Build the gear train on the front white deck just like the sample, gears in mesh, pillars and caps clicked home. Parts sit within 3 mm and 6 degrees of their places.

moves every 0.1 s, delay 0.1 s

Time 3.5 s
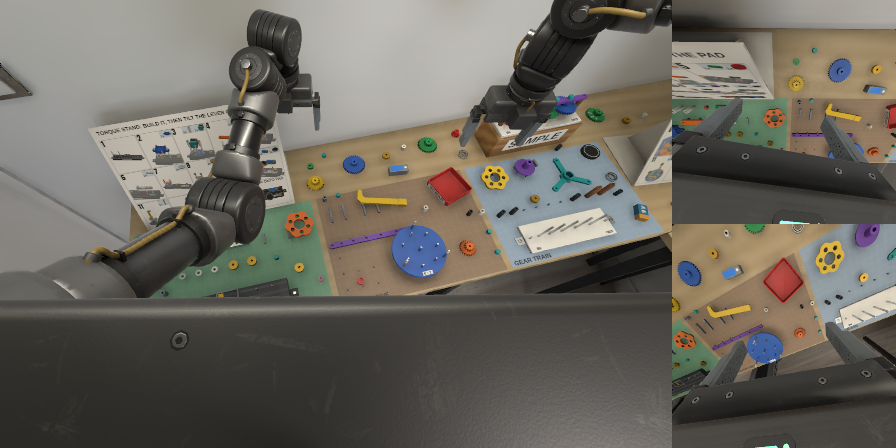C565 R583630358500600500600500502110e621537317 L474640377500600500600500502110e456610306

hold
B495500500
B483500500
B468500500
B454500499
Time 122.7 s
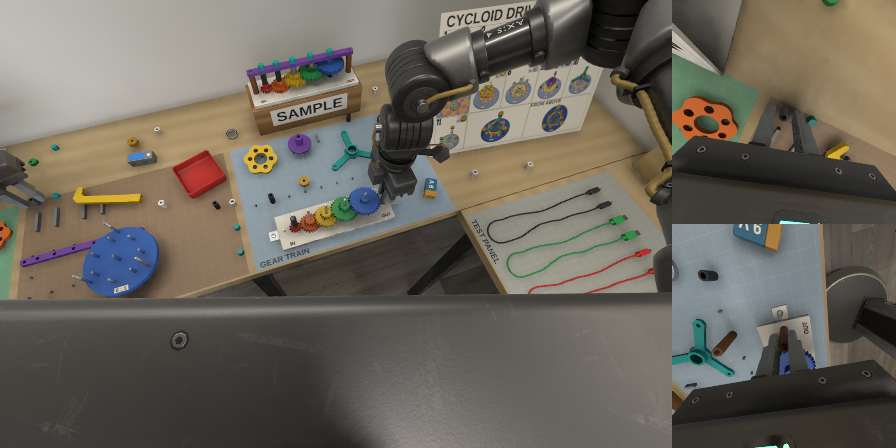C565 R528647335500600500532500405013e579545334 L325655333500600500583500555024e356556287

hold
hold
hold
R500496500500500500512 L500499499500499500475
L500500499
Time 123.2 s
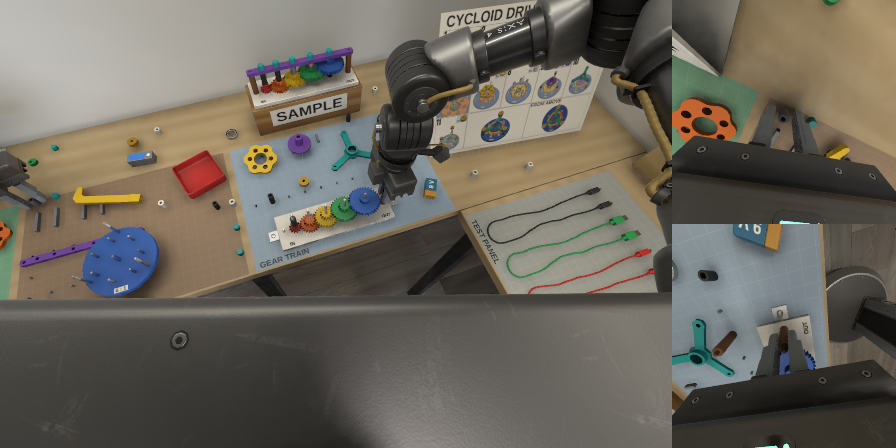C565 R528647335500600500532500405013e579545334 L325655333500600500583500555024e356556287

hold
hold
hold
hold
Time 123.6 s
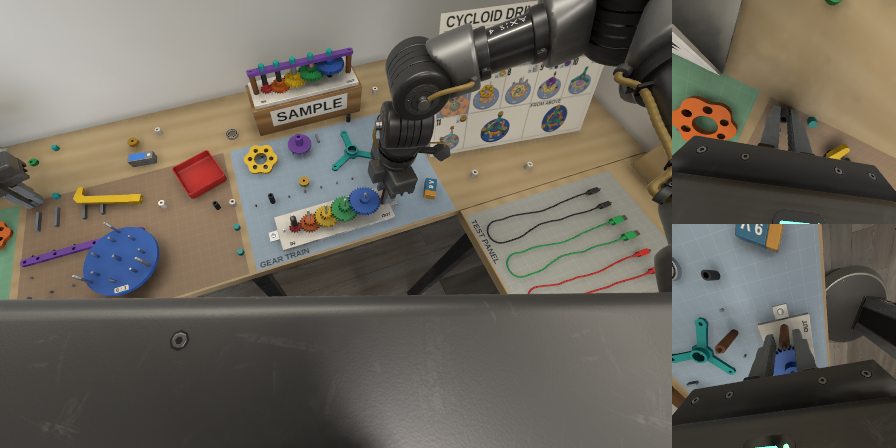C565 R528646335500600500532500405025e579544334 L325655333500600500583500556012e356556287

R501497500 L500495500
R501489499 L500486500
R501477499 L501471500
R502465498e504469497 L503454500
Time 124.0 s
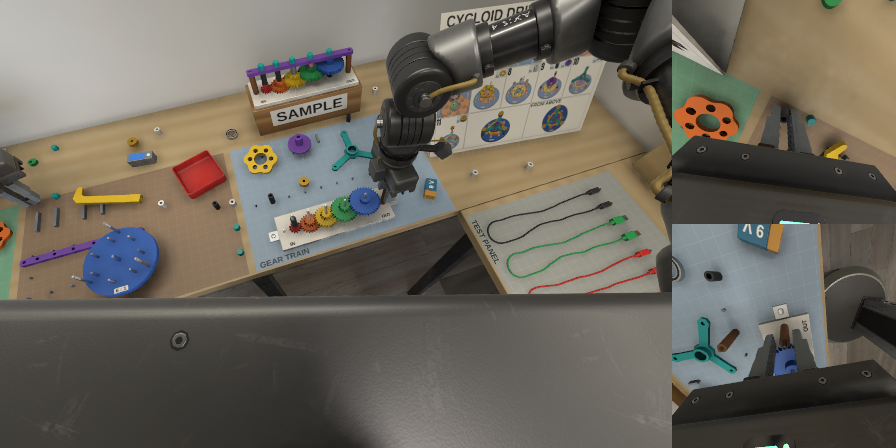C565 R528644335500600500532500405025e580543334 L325652333500600500583500556012e356555286

R513462496500499500500e513467494 L514445499500502500500
R530469492500496500500 L532445497500505500500
R543482488500494500500 L552458495499510500500e488474475
R549491487500493500500 L567475495499516500500e492484482
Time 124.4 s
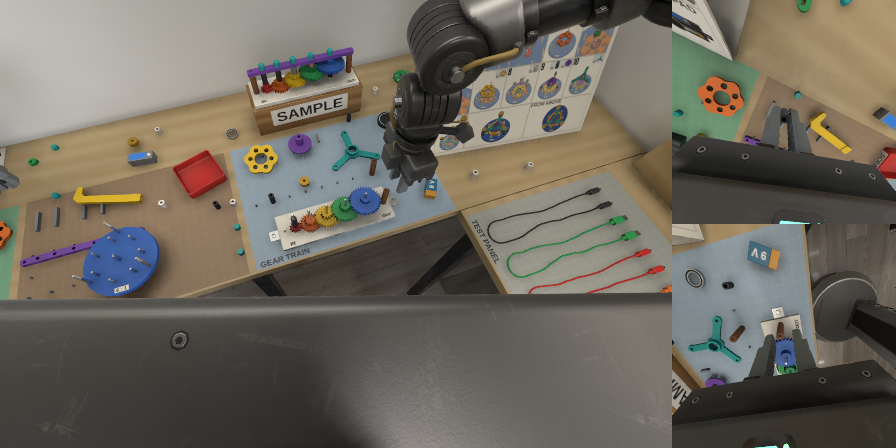C565 R537631333500600501536501407025e590531331 L335631333499600501586500551012e351542277

R547496488500494500500 L575490495499521499500e497491492
R539498490500495500500 L577499495499525499500e500496500
R529498492 L577501495499526499500e505496510
R519498494499498499500 L576501495500527499500e508495516
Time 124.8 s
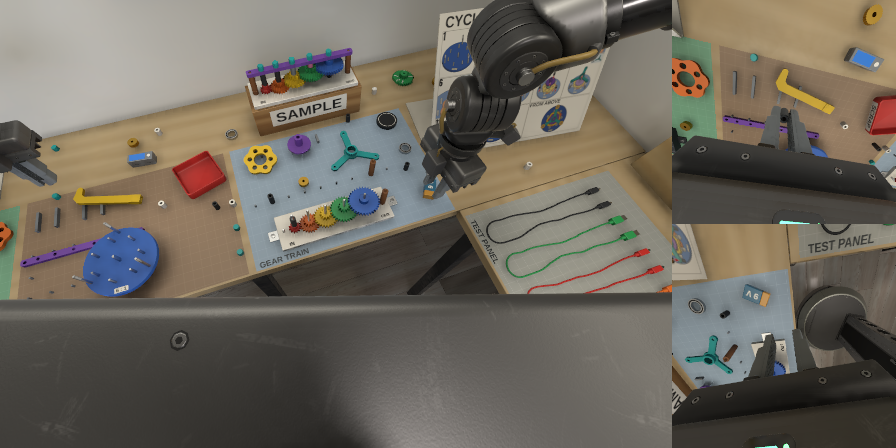C565 R550630329499600501542501409025e602530326 L359629331499600500596501528012e349540275

R512499497 L577501494500526499500
L578501494499527499500
R502500500500500500500 L579501495499527499500
L578501495499527499500e527495542
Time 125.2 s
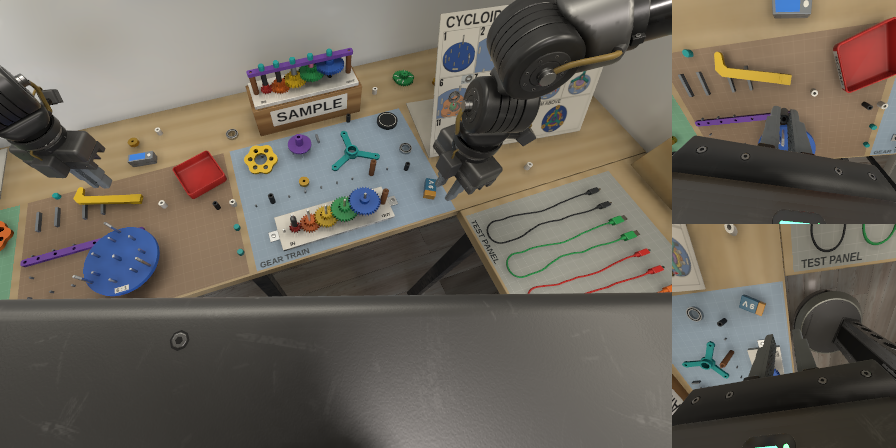C565 R555630328500600500543500410025e607530324 L387629330499600500600501494012e353538283

L578501495499526499500e534494546
L578501494499527499500e541494549
L577501494499526499500e547496549
L577500494500527499500e552497548
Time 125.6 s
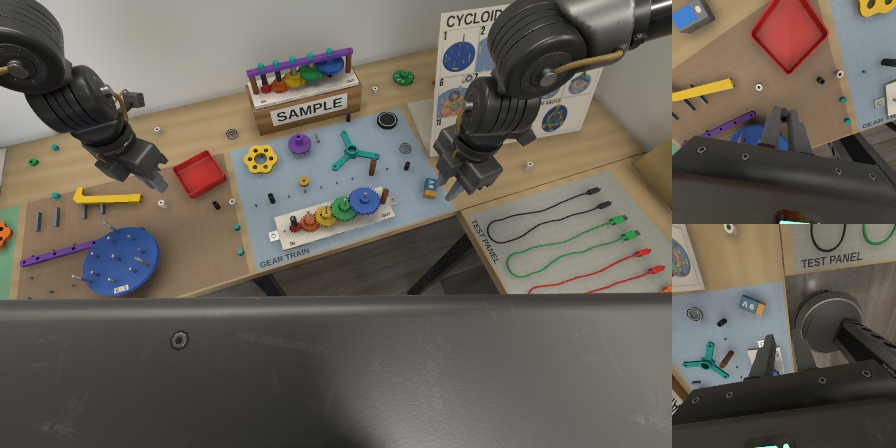C565 R555629328500600500543500410025e607530324 L420629328500600500590500456012e370536304

L577500494500526499500e561498547
L576500494500526499500e565499543
L577500495499526499500e570499539
L577500495500527500500
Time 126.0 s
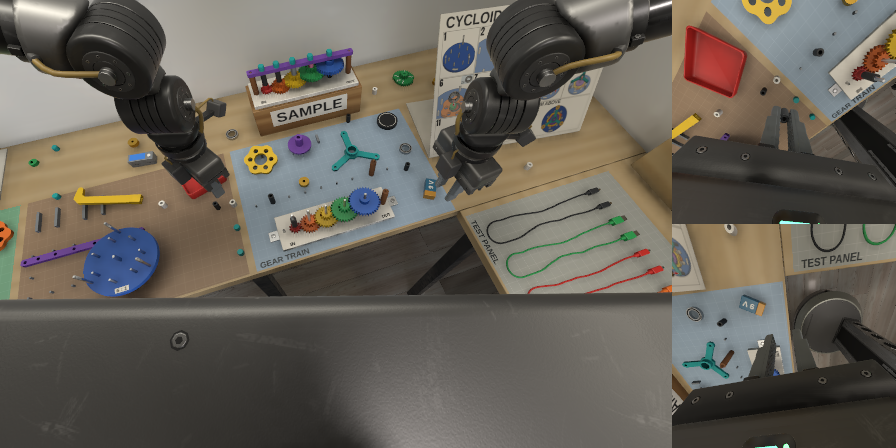C565 R555630328500600500543500410025e607530324 L449629326500600500570500429012e394535321

L575500495500526500500
L575500495500525499500
L572500495500522499500
L567500495500517499500e567499509
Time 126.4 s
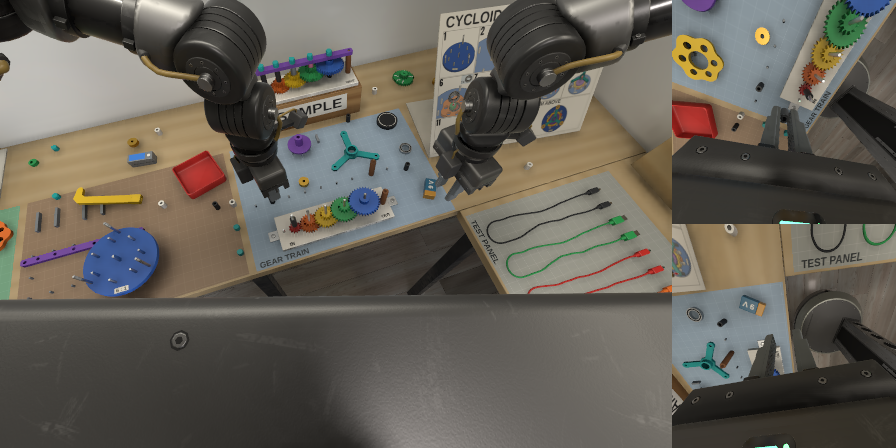C565 R555630328500600500543500410025e607530324 L473629325500600499546499411012e415535329

L556502496500512500500
L542507497500507500500
L527512498
R499500500 L513513499501501499500
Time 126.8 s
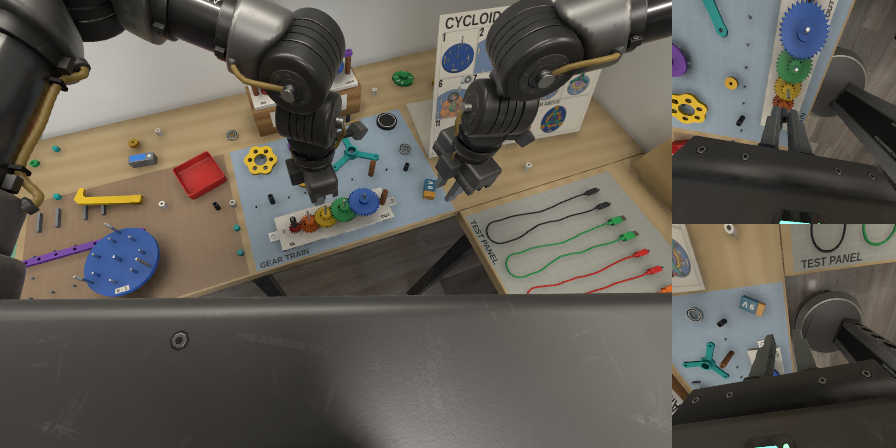C565 R555630328500600500543500410025e607530324 L493631324499600499533499406012e437537332

L504510500
L501507500
hold
hold
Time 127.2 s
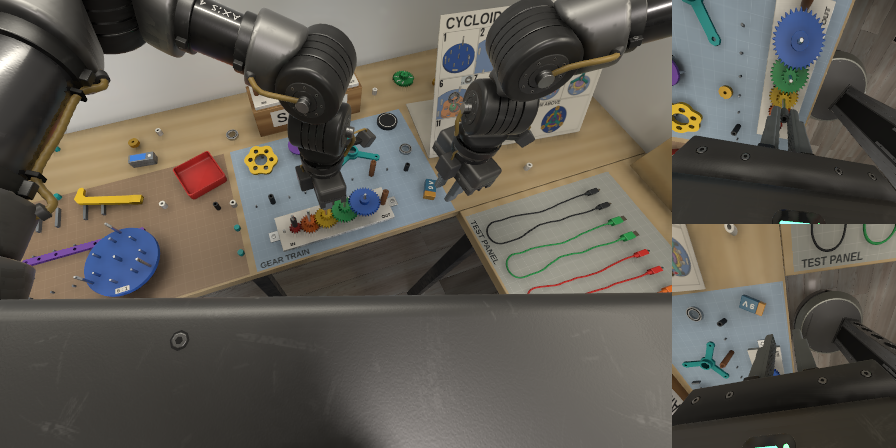C565 R555630328500600500543500410025e607530324 L496635324500600500532500405012e441540332

L500500500
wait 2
L499502500
L499504500
L499505500
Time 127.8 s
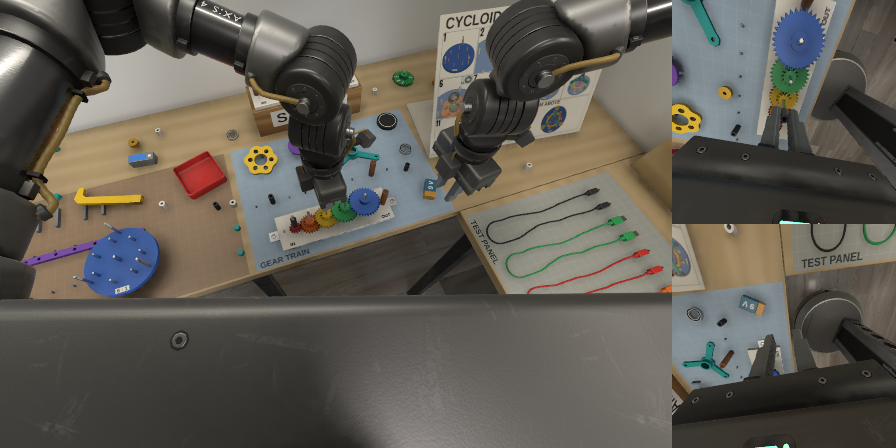C565 R555630328500600500543500410025e607530324 L495635324500600500532500405012e441541332

L500505500
L500504500
L500504499
L500506499
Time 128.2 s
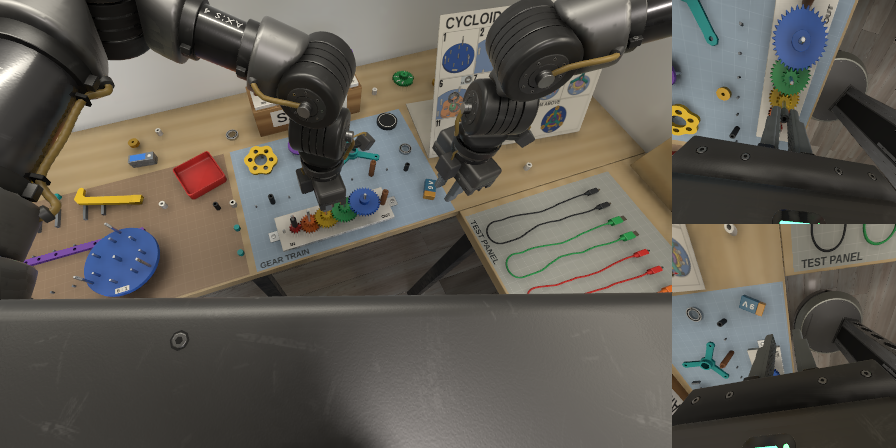C565 R555630328500600500543500410025e607530324 L495637324500600500532500405012e441542332

L500509499
L500513500
L500516500
L500516500
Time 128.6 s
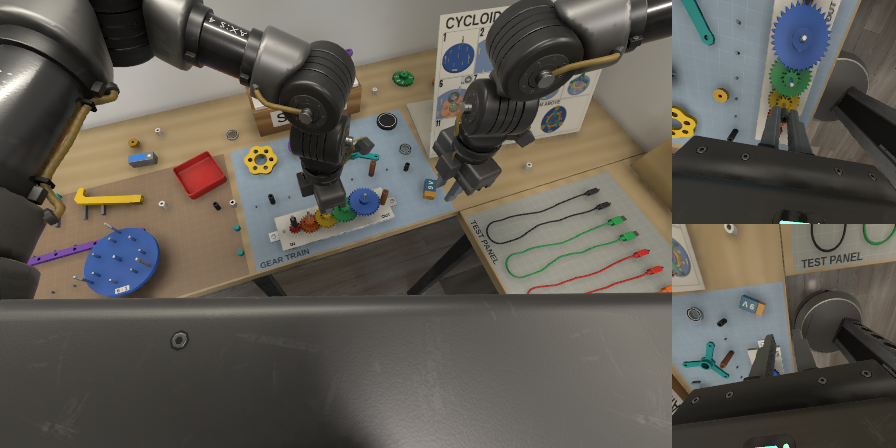C565 R555630328500600500543500410025e607530324 L495640324500600500532500405012e441545332

L500513499
L500508500
L500505500
hold
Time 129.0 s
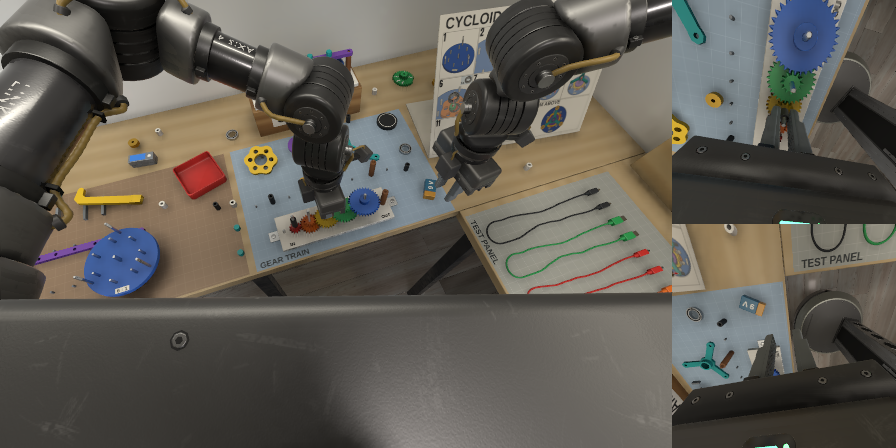C565 R555630328500600500543500410025e607530324 L495646324500600500532500405012e442549332

hold
hold
L500501500499500500512
hold
hold
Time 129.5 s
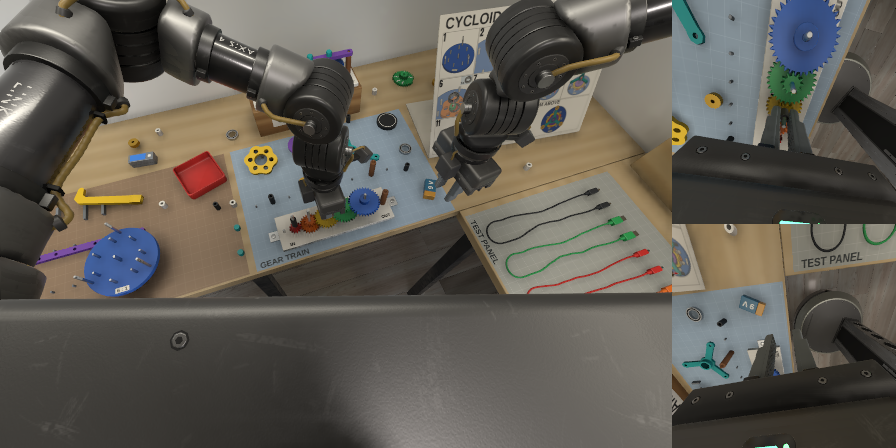C565 R555630328500600500543500410025e607530324 L495646324500600500532500405013e442549332

hold
R496500503 L500496499
R490500508500501500500 L500488499
R479501518500504500500 L497476500
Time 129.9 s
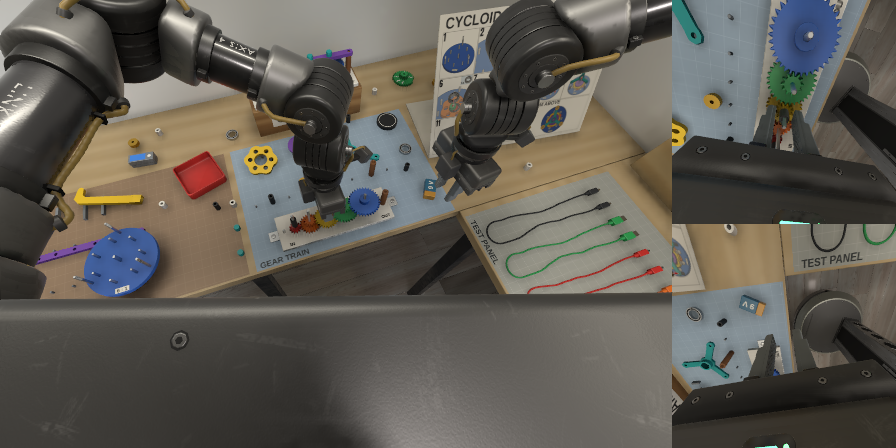C565 R555630328500600500543500410025e607530324 L495646324500600499532499405024e442549332

R469501527500509500500 L493464501500501500500e490468500
R460502535500513500500 L481463503500503500500
R455502539501516500500 L466473504500507500500
R453503540501516500500 L456486504500508500500
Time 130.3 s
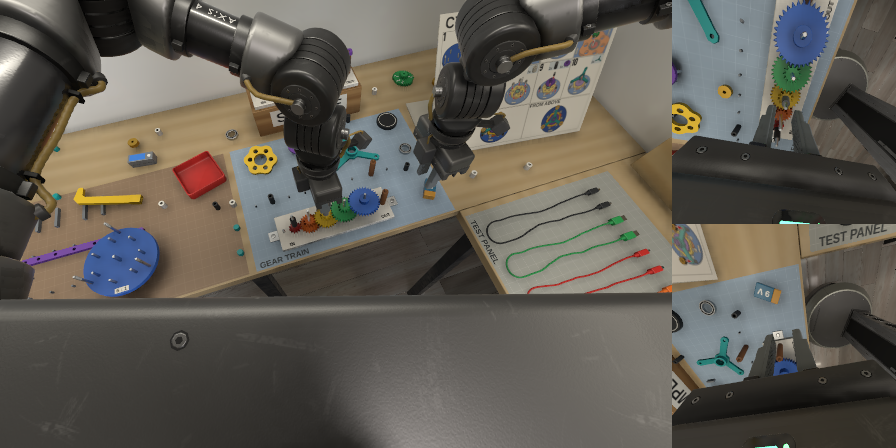C565 R544631337500600500534500406025e596531329 L493634324500600500531500405024e438539332

R453503540501516500500 L457494504500508500500
R460508535500514500500 L466497503500506501500
R470514527500512501500 L477498502500504501500
R482519517501508501500 L488498501
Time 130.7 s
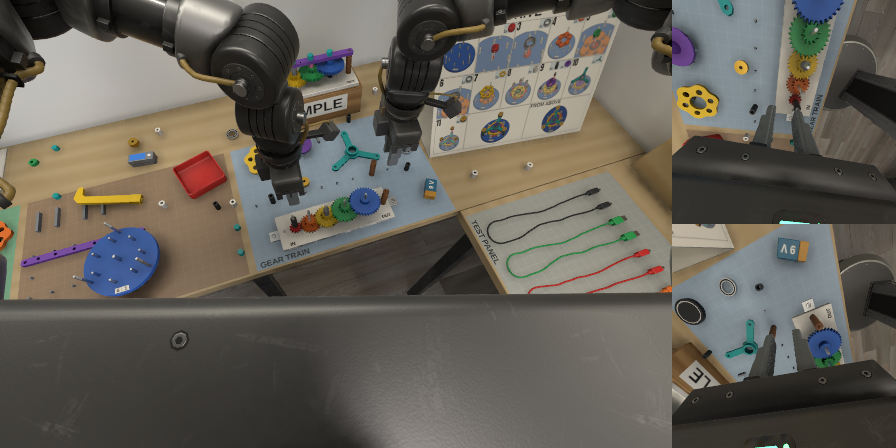C565 R528632351501600500514500401025e579535333 L478630325501600500522500402024e424536331

R492517508
R498512503501501500500
R500506501 L500500500
R500503500
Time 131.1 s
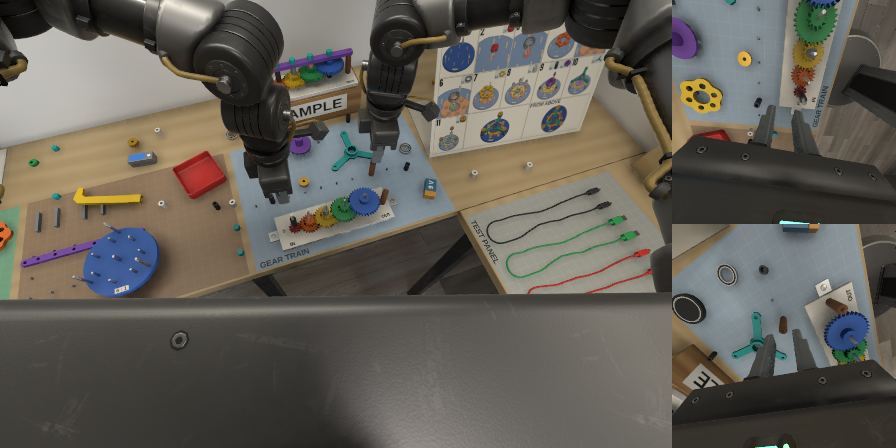C565 R522638356500600500507500400025e572540334 L474630325500600500520500402024e420535330

hold
R500501499
hold
hold
R500500500
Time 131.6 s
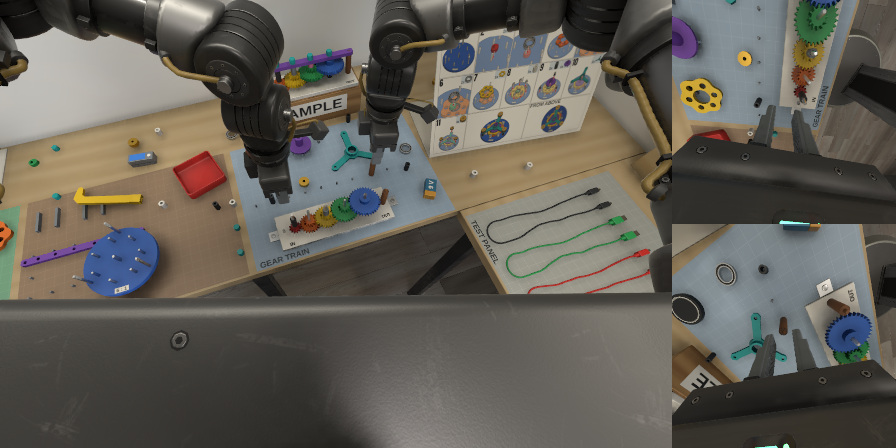C565 R522639356500600500507500400025e572541335 L474630326500600500520500402024e420535330

hold
R500501500
R500507500
R500515501500501500500
R500522501
R500524501
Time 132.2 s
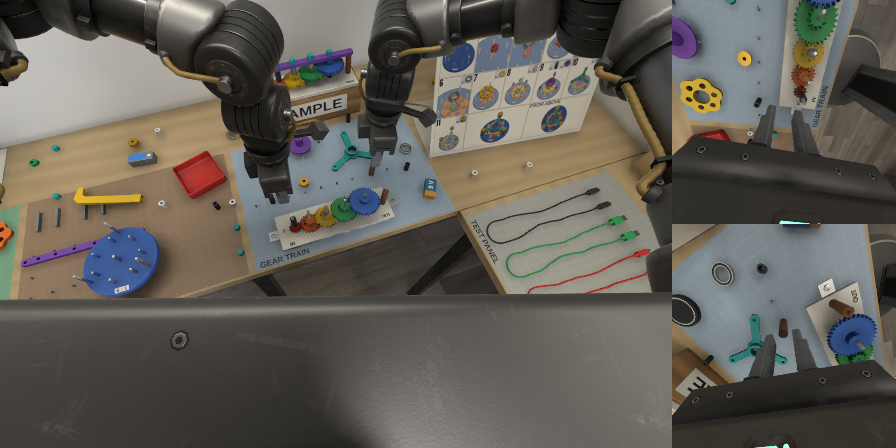C565 R522644356500600500506500400025e571544335 L474630326500600500520500402024e420535330

R500520500
R500514500
R500508500
R500505500
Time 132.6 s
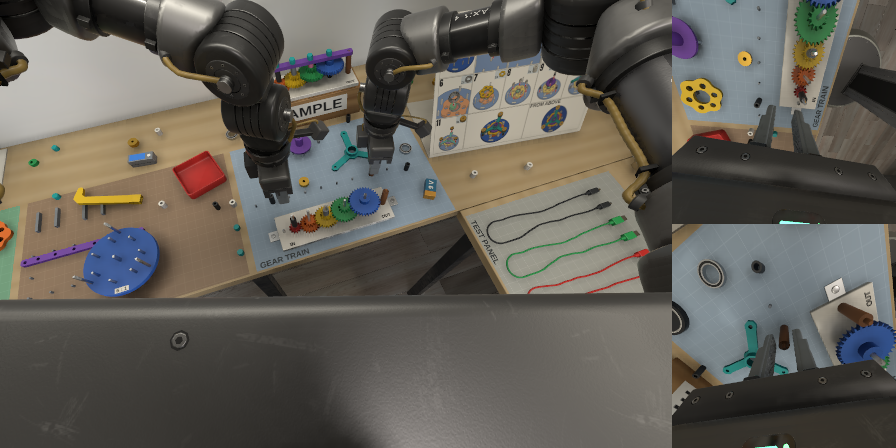C565 R522650356500600500506500400025e570549335 L474630326500600500520500402024e420535330

hold
hold
hold
R500500499500500500475
hold
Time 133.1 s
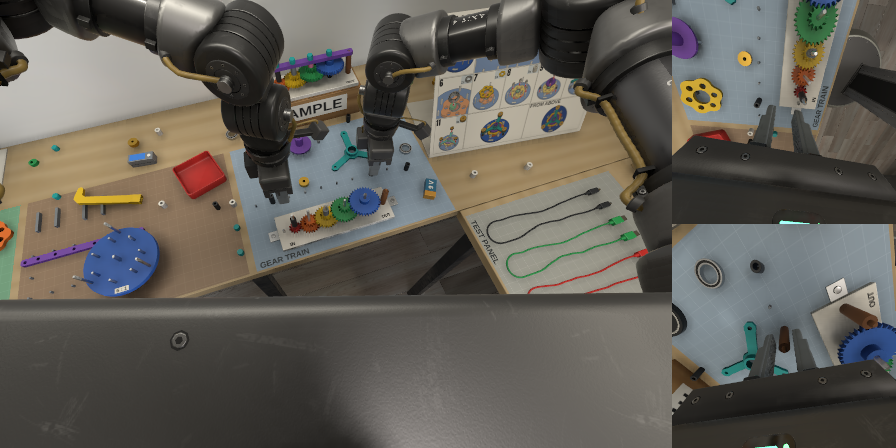C565 R522650356500600500506500400025e570549335 L474630326500600500520500402024e420535330

hold
hold
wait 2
R500499500 L498500500
R500497500 L491500502
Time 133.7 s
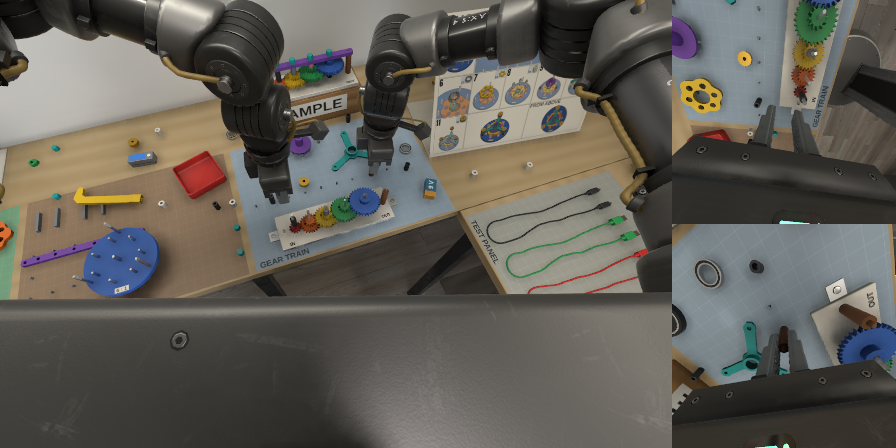C565 R522651356500600500506500400013e570549335 L474630326500600500520500402024e420535330

R500494500 L481500504
R499492500 L466501508500501500500
R499490500 L454501511e455496488
R499484500 L444501514500502500500e448496483
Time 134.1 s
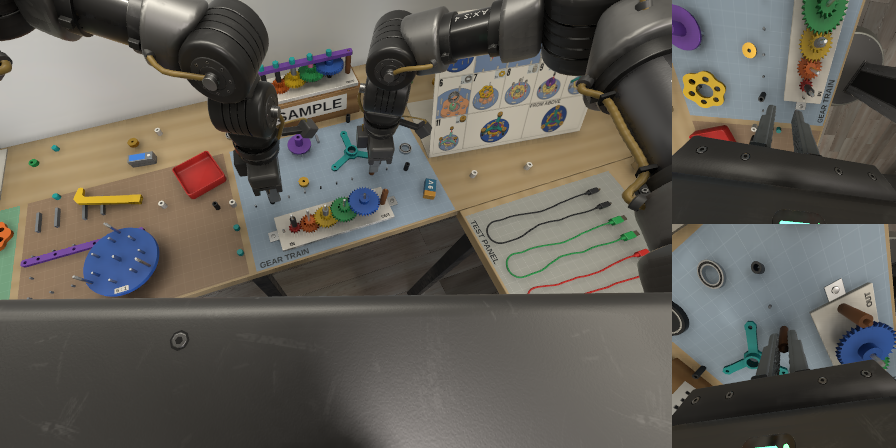C565 R522649356500600500506500400013e570548335 L468630327500600500520500402024e413535329

R500475500 L441501514500502500500e445497479
R500464500 L440501514500502500500e447499476
R501457500 L441501514500502500500e450499474
R500457499 L441501515500502500500e454499473
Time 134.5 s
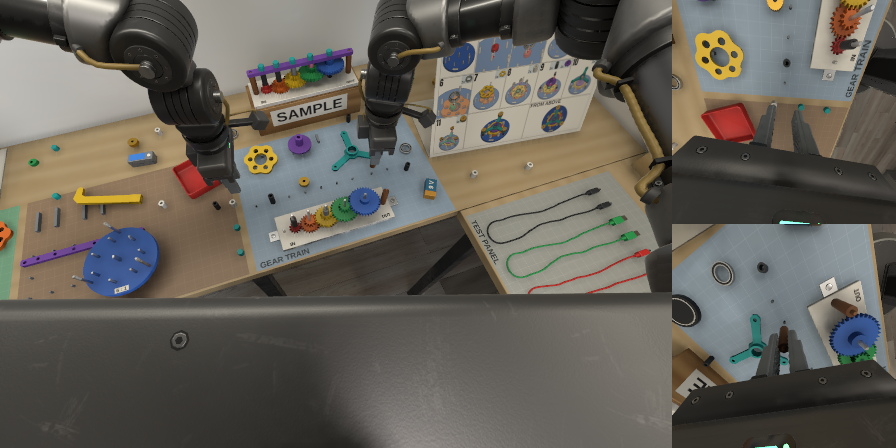C565 R522638356500600501506501400013e573539334 L444630333500600500517500401024e389534319

R500463499 L443501514
R500474500499500500500 L450501512500501500500
R500483500 L459501510500501501500
R501492500 L470500508
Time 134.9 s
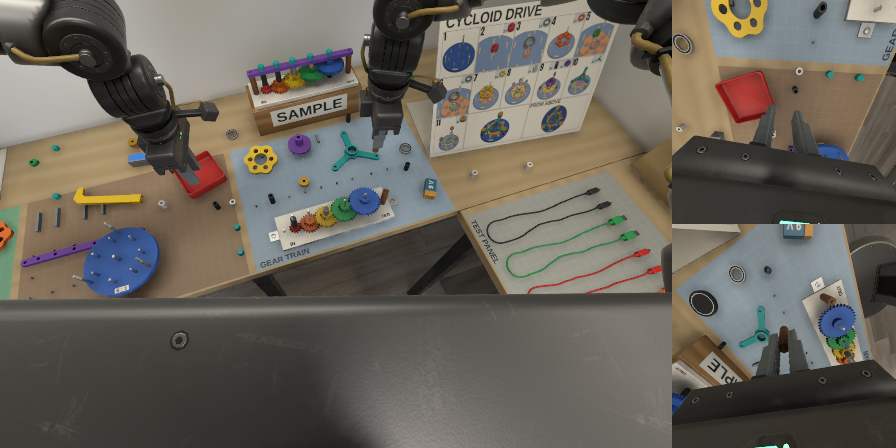C565 R522625356500600500506500400013e574531334 L424631338501600499515499401024e376535310

L481500506
R501500500 L491500503
L497500501500500500500
hold
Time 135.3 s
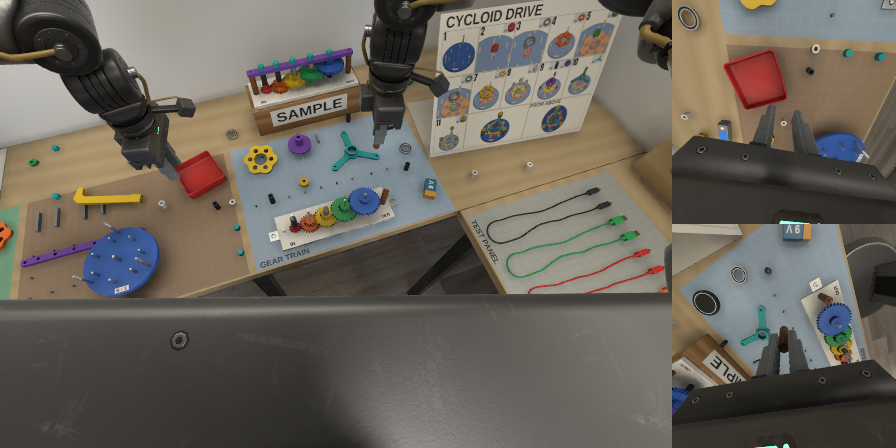C565 R522624356500600500506500400013e574531333 L417631340500600500515500401024e373535307

hold
hold
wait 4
B500500505
B500500519
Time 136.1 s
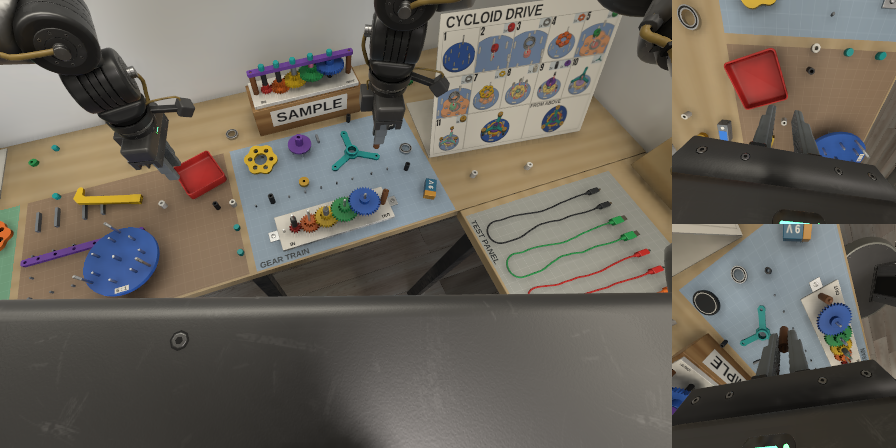C565 R522624356500600500506500400013e574531333 L417631340500600499514499401024e373535307

B500500537
R497499499 L498500499 B500500549
B500500548
B500500536
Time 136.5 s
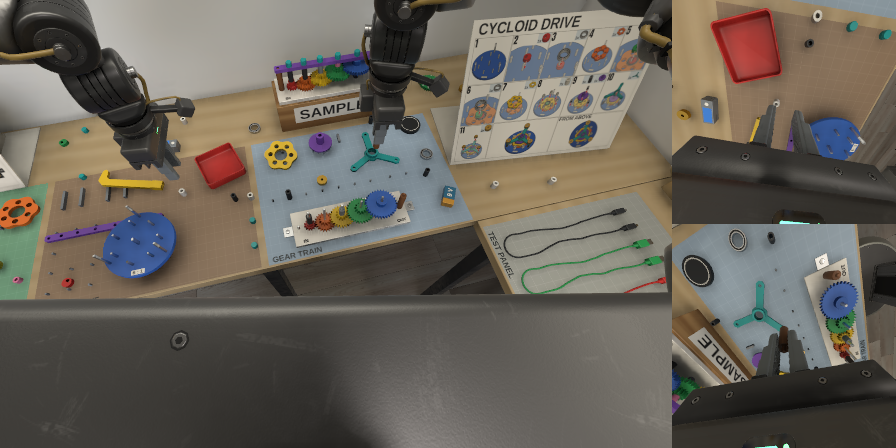C565 R522624356500600500506500400013e574531333 L417631339500600499514499401024e374535307

B498500517
R505500501 L504499501 B489500503
B474500498
B460500499
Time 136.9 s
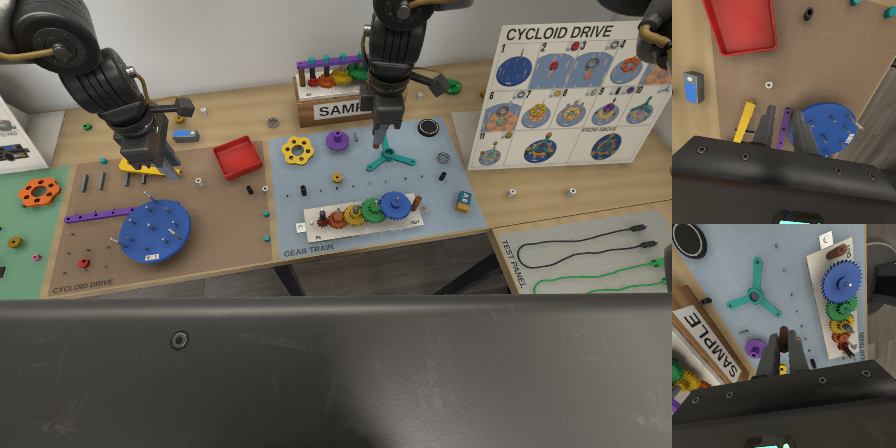C565 R522625356500600499506499400013e573530333 L417632339500600499514499401024e373535307

B455500500
B461500500
B474500500
R501504505
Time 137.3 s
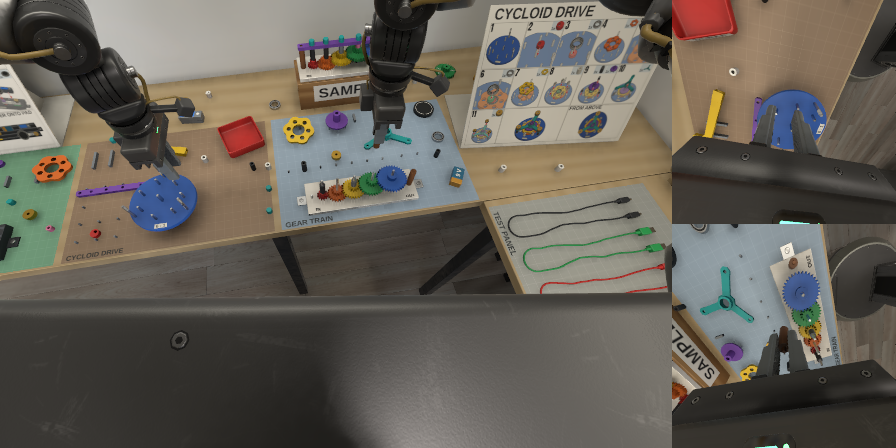C564 R522623358500600501506501400013e574531337 L417630341500600501514501401024e374535311

hold
hold
hold
hold
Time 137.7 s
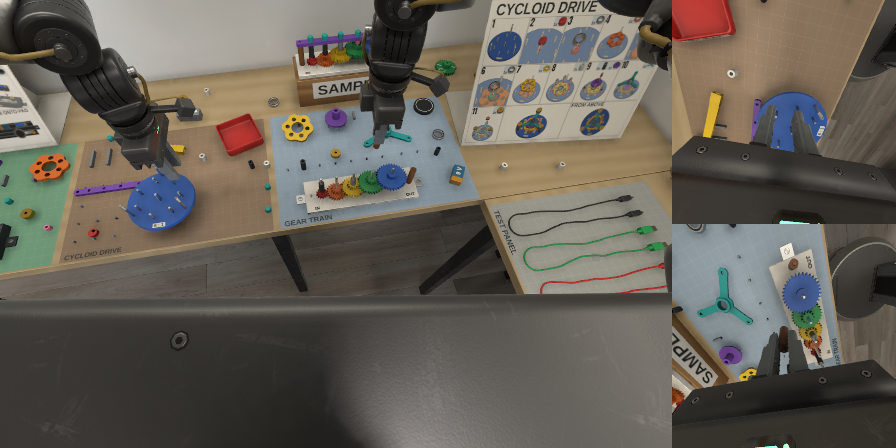C565 R522625356500600499506499400013e574531332 L417632339500600499514499401024e374535306

hold
hold
hold
hold
